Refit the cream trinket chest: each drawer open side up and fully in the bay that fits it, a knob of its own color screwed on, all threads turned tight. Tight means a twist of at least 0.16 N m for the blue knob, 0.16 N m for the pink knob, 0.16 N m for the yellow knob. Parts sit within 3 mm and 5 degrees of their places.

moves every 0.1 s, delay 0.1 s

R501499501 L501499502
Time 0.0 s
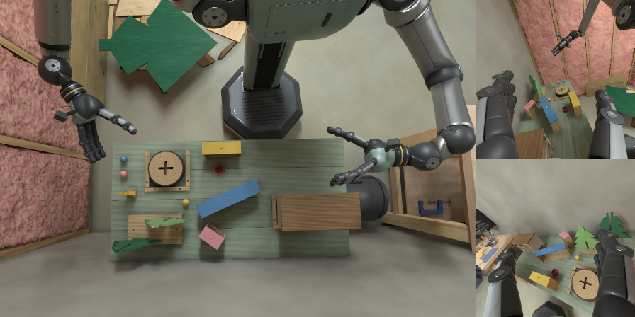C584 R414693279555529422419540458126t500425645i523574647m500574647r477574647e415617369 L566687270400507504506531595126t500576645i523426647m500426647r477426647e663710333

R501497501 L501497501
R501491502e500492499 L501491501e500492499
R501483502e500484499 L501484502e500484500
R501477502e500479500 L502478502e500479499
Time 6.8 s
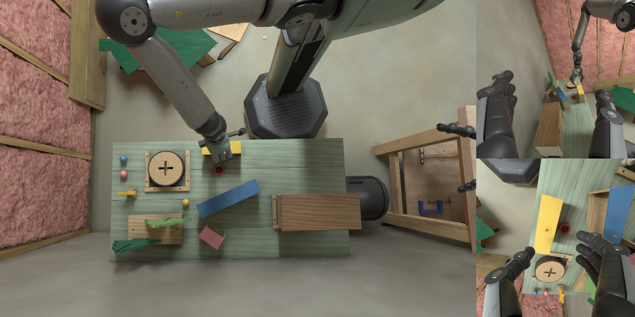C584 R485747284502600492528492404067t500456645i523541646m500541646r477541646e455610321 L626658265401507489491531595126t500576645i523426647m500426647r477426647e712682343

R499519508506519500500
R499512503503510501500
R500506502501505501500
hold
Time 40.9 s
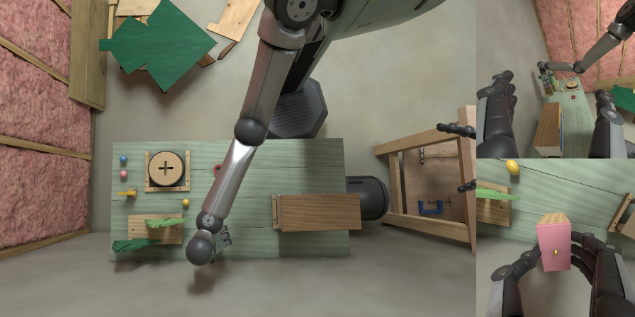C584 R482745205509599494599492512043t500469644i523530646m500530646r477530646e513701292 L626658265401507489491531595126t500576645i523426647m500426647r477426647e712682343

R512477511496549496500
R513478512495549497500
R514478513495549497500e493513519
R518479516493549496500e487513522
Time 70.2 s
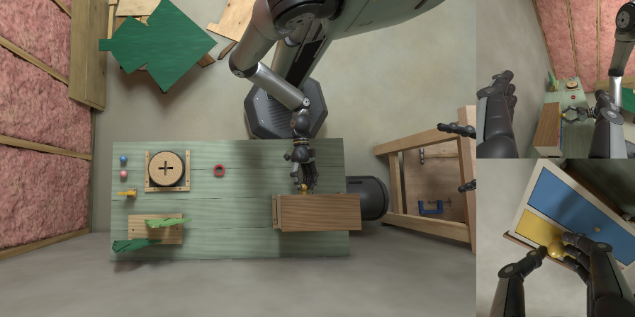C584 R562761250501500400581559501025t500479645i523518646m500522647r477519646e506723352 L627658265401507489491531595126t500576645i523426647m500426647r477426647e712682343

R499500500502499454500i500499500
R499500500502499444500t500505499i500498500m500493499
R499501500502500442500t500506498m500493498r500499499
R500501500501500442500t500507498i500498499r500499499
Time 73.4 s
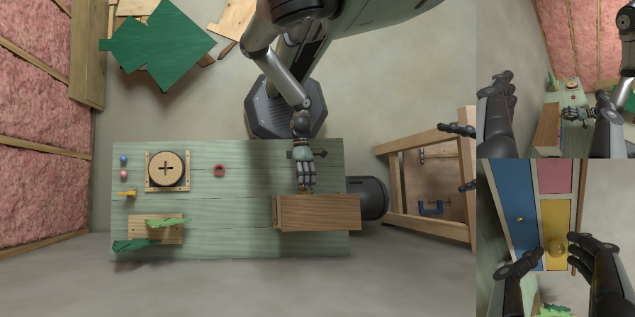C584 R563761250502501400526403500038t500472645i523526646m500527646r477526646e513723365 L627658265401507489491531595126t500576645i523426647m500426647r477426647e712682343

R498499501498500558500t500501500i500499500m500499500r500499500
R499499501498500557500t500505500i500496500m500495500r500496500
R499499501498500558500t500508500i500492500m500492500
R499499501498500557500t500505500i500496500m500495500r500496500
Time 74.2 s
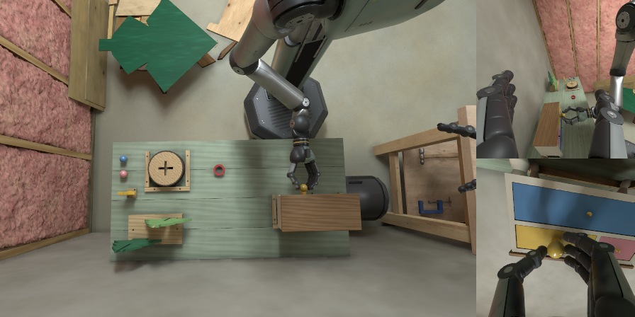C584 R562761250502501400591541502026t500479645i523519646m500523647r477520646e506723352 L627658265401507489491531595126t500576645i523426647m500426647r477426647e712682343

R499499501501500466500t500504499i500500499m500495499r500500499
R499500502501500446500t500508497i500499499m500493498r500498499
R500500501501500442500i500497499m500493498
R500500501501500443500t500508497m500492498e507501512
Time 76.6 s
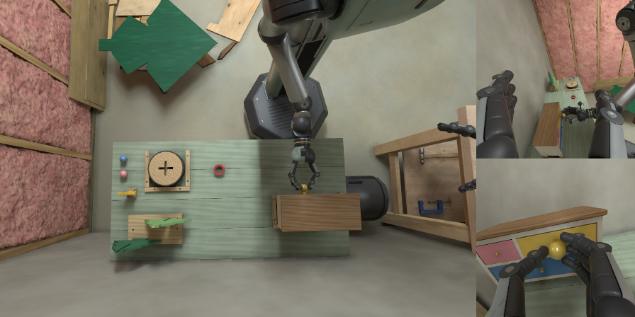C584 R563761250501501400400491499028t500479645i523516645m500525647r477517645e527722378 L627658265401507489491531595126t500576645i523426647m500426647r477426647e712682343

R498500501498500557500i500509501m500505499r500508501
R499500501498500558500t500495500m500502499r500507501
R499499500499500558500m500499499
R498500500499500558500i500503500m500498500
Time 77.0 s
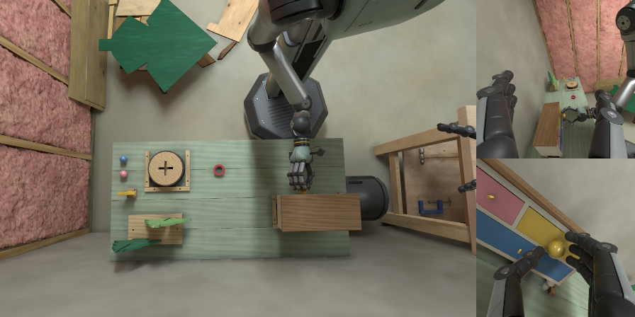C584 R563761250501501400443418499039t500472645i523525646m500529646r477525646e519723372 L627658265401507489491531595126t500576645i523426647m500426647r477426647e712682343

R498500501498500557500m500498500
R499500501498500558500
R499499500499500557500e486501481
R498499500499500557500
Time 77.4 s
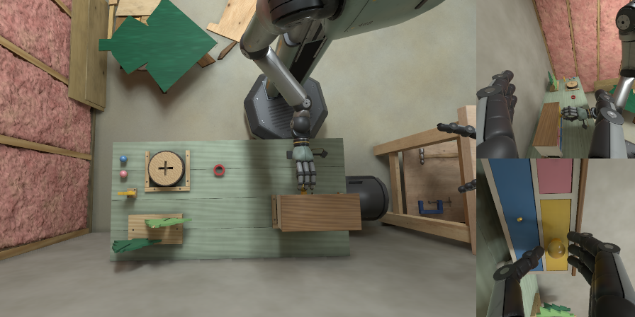C584 R563761250502501400526403500038t500472645i523527646m500528646r477526646e513724365 L627658265401507489491531595126t500576645i523426647m500426647r477426647e712682343

R498499501499500558500
R499499501498500558500
R499498500498500558500t500501500i500499500m500499500r500499500
R499499501498500558500t500505500i500496500m500495500r500495500
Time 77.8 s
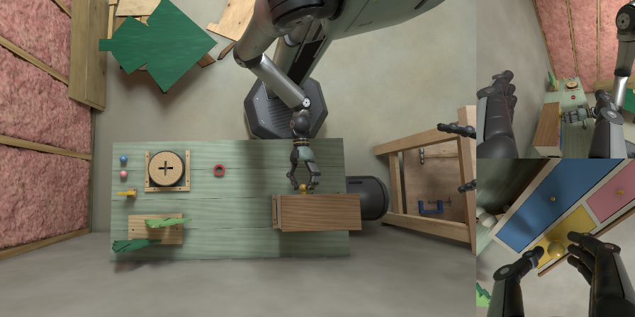C584 R562761250502501400585448501038t500472645i523527646m500527646r477526646e509723360 L627658265401507489491531595126t500576645i523426647m500426647r477426647e712682343

R499499501499500557500i500492500m500492500
R499499501499500557500t500505500i500491500m500495500r500495500e494499482
R500498500498500553500t500505500i500496500m500495500r500495500
R499499500499500534500t500505500i500496500m500501500r500495500
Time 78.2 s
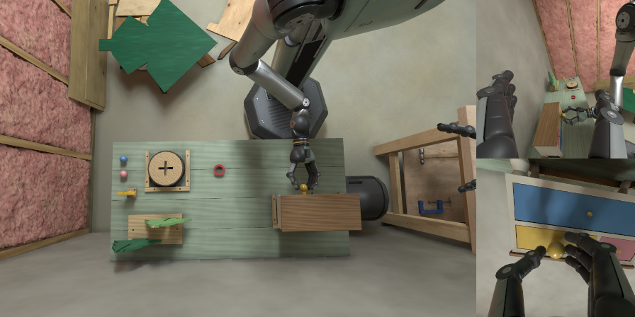C584 R562761250502501400591541502027t500477645i523520646m500522647r477521646e505723352 L627658265401507489491531595126t500576645i523426647m500426647r477426647e712682343

Rt500501500i500501500m500499500r500501500
Rt500503499i500499500m500497499r500500499
Rt500506497i500497499m500494498r500499499
R500499500500500496500t500507497
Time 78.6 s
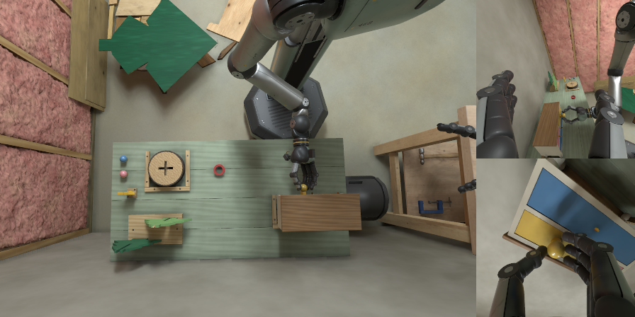C584 R562761250502501400581559502027t500478645i523519646m500523647r477520646e505723351 L627658265401507489491531595126t500576645i523426647m500426647r477426647e712682343

R500499500500500476500t500506498r500498500
R499500500500500454500i500498500m500494499r500498500
R499501501501500444500t500506499m500493499
R500500501501500442500r500498500
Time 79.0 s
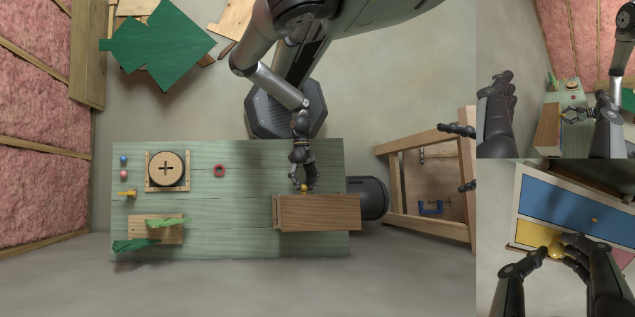C584 R562761249502501400596527502025t500480644i523516645m500522646r477517646e506723354 L627658265401507489491531595126t500576645i523426647m500426647r477426647e712682343

R500500501501500442500t500507498m500492498e508501512
R500500500501500442500t500508498i500498500m500491498r500498500
R500500500501499442500
R500500500501499442500
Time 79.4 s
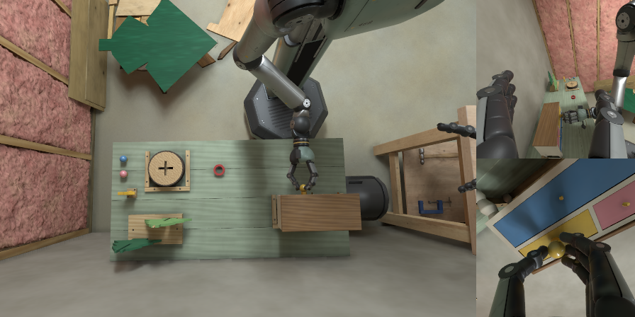C584 R562761249501500400576435501024t500480645i523514646m500522647r477515646e511724362 L627658265401507489491531595126t500576645i523426647m500426647r477426647e712682343

R501499500502499443500t500509497r500499499
R501499500502500443500i500499499m500490497
R501499500501500443500
R501499501501500443500e512500512
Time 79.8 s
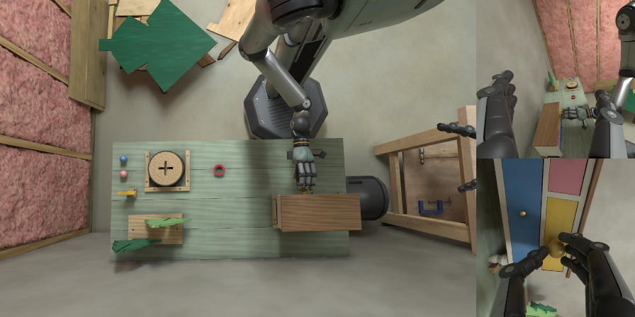C584 R562761249501501400499400499024t500480645i523513645m500522647r477514645e517723369 L627658265401507489491531595126t500576645i523426647m500426647r477426647e712682343

R500498500501499442500
R500498500501499442500
R500498501501500442500
R500499501501500442500
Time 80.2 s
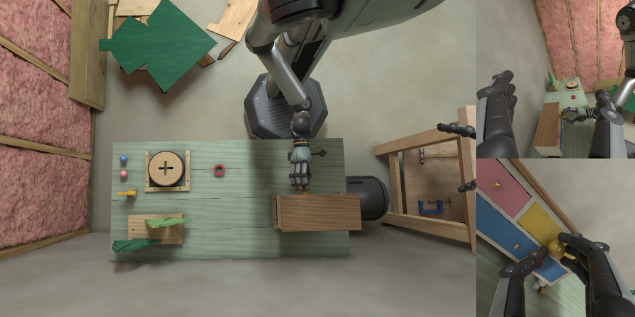C584 R563761249501501400423436499024t500480644i523512645m500522647r477514645e523723376 L627658265401507489491531595126t500576645i523426647m500426647r477426647e712682343

R500498500501500442500
R499498500501500442500t500506498m500492498
R499498501501499443500t500502499m500497499e517497509
R498499501501499450500t500499500m500499500
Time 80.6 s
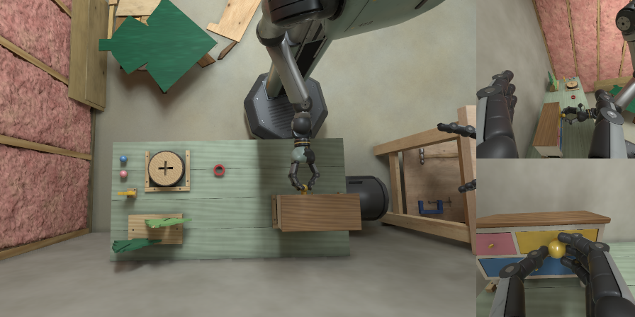C584 R563761249501500400402518499024t500480644i523512645m500523647r477514645e532721381 L627658265401507489491531595126t500576645i523426647m500426647r477426647e712682343

R498500501500500490500i500501500m500501500r500501500
R499500501500500533500t500498500i500502500r500502500
R499500501499500554500t500498500m500501500
R499501501499500558500t500496500i500504500m500503500r500504500e478504485
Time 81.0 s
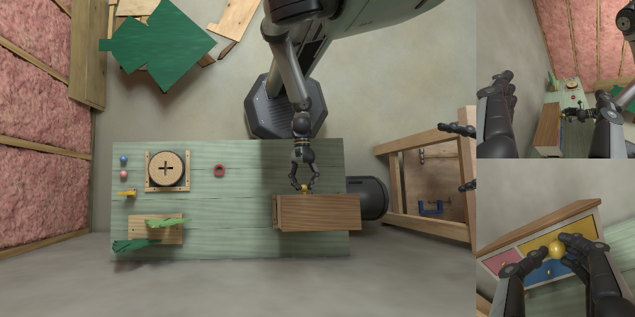C584 R563761249501500400403524499027t500479644i523513645m500524647r477515645e532721381 L627658265401507489491531595126t500576645i523426647m500426647r477426647e712682343

R499501501499501558500t500493500i500510501m500506500r500509501
R498500500498500558500i500511501m500504499r500509501
R498500501498500557500i500509501m500501499r500508501
R498500501498500557500r500505501
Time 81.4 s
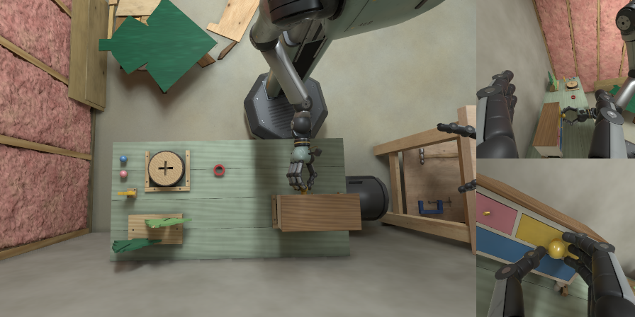C584 R563761249501501400420441498037t500474645i523521645m500528647r477522645e523723375 L627658265401507489491531595126t500576645i523426647m500426647r477426647e712682343

R499500501499501557500i500503501m500499500
R499499500499501558500
R499499500499500558500e485502481
R498500500499500557500
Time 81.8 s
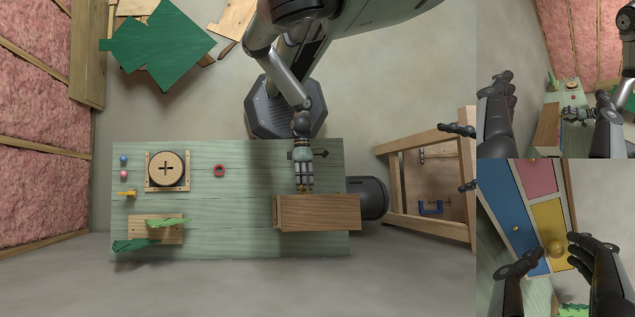C584 R563761249501501400505400499038t500472644i523526646m500528646r477526646e514724367 L627658265401507489491531595126t500576645i523426647m500426647r477426647e712682343

R498500501498500557500
R498499501498501557500t500501500i500499500m500499500r500499500
R498499501499501558500t500504500i500495500m500495500r500496500
R499498500499500557500t500508500m500492500r500492500
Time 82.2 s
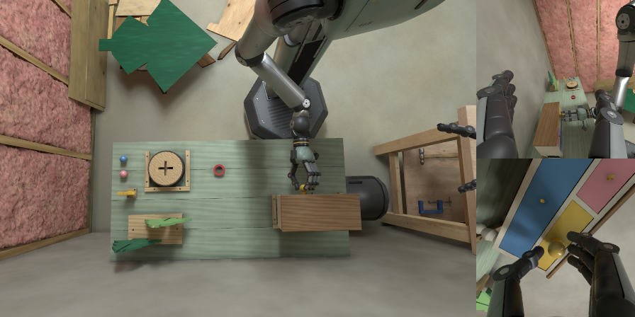C584 R562761249501500400580440501037t500472644i523526646m500527646r477526646e510724360 L627658265401507489491531595126t500576645i523426647m500426647r477426647e712682343

R499498500498500557500t500504500i500495500m500495500r500496500e491499481
R499498500498500558500t500504500i500495500m500495500r500496500
R499499501499501558500t500504500i500495500m500501500r500496500
R499499501499501549500
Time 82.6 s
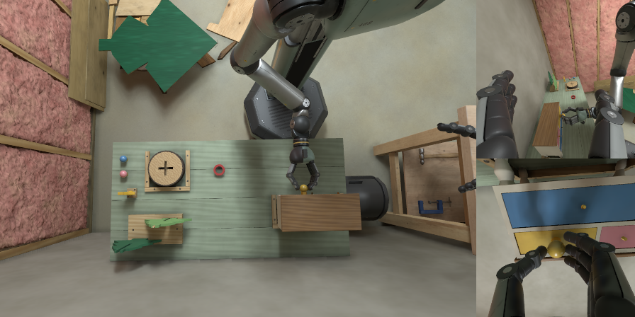C584 R562761249502500400598522502026t500478644i523520646m500522647r477520646e506723353 L627658265401507489491531595126t500576645i523426647m500426647r477426647e712682343

R499499501500500509500t500501500i500500499m500498499r500501500
R500500501501500466500t500504498i500499499m500494498r500500499
R500500501501500446500t500507497i500498499m500493498r500498499
R500500501501500442500t500508497e507501512
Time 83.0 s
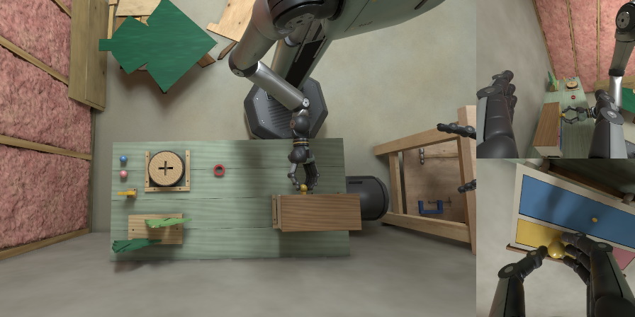C584 R562761249501501400599517501025t500479644i523518646m500522646r477519646e507723356 L627658265401507489491531595126t500576645i523426647m500426647r477426647e712682343

R500500501501500442500t500508498i500497500
R500500500501500442500m500494499r500498500
R500500501501499442500
R500500501501499442500i500499500m500493499r500498500
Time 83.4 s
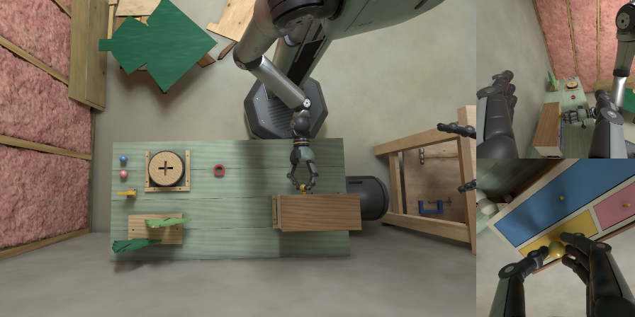C584 R562761249501501400576435500023t500481644i523515646m500522646r477516645e511724362 L627658265401507489491531595126t500576645i523426647m500426647r477426647e712682343

R501499500501500443500t500507498i500499500m500492499
R501499500501500442500t500508498i500498500e512500513
R500499500501499442500r500499500
R500499500501499443500m500492498
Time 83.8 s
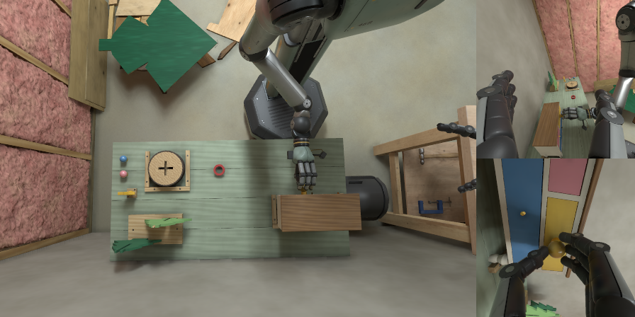C584 R562761249501500400509400500023t500481644i523514646m500522647r477515645e515724367 L627658265401507489491531595126t500576645i523426647m500426647r477426647e712682343

R500498500501500443500m500490498r500499500
R500498501502500442500
R500498500501499443500
R500499500501500442500t500507498m500491498e516498510
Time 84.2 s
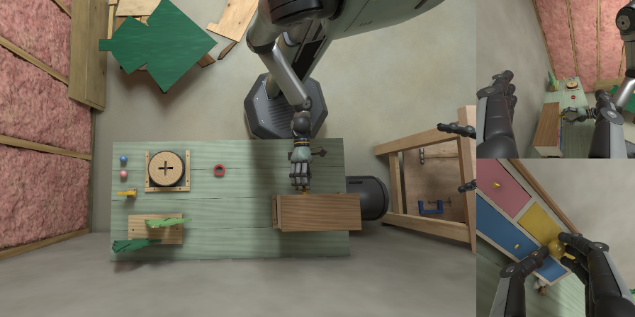C584 R563761249501501400423436499022t500481645i523513646m500522647r477514645e524723376 L627658265401507489491531595126t500576645i523426647m500426647r477426647e712682343

R500499500501500442500t500506498m500492498
R499498500501499442500t500504498m500494498
R499498500501499442500t500501500m500498500
R499499500501500450500t500499500m500500501
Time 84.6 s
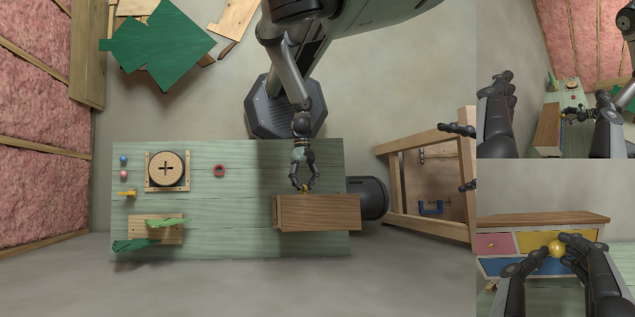C584 R563761249501500400402519499023t500481645i523513646m500522647r477513645e532721381 L627658265401507489491531595126t500576645i523426647m500426647r477426647e712682343

R499499501500500490500i500501500m500501500r500501500
R499500500500500532500t500499500i500502500r500502500e485503492
R498501500499500551500t500499500m500500499
R498501500499500555500t500497500i500504500m500502499r500504500
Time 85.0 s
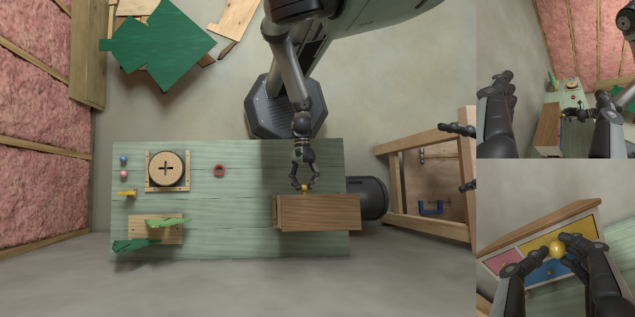C584 R563761249501500400403525499026t500480645i523513646m500524648r477514645e531721381 L627658265401507489491531595126t500576645i523426647m500426647r477426647e712682343

R499500501499500555500t500493500i500510501m500505500r500509501
R499500501498500555500t500490500i500511501m500505500r500510501
R499500501498500555500t500493500i500509501m500502500r500508501
R498500500499501555500t500497500r500505500e484503483
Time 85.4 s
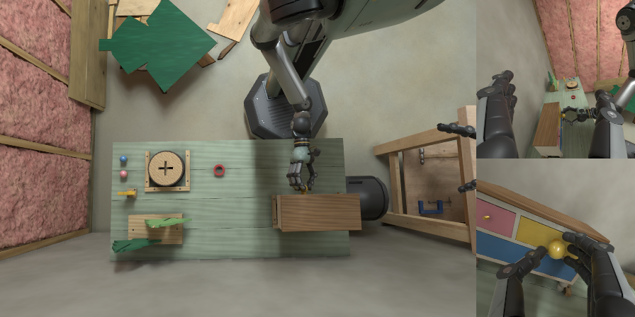C584 R563761249502500400423437499037t500473645i523523646m500528647r477523646e521723374 L627658265401507489491531595126t500576645i523426647m500426647r477426647e712682343

R498500501499501554500i500503500m500499499r500503500
R498500501499500555500
R499500501499500555500
R498499500498501554500
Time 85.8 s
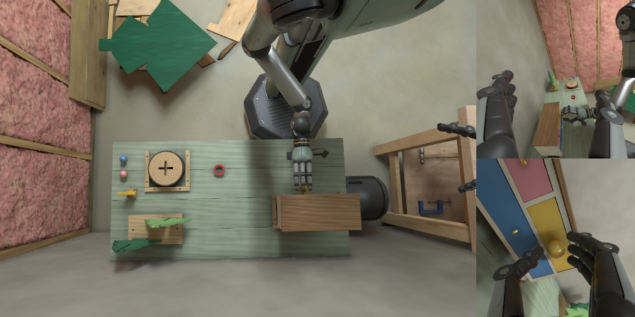C584 R562761249501501400494400499038t500471645i523527647m500527647r477527646e515724367 L627658265401507489491531595126t500576645i523426647m500426647r477426647e712682343

R498499500498501554500
R499499501499500555500t500502500i500498500m500499500r500499500
R499499501499500555500t500505500i500495500m500495500r500496500
R499498500499500555500t500505500m500492500r500492500e490500481
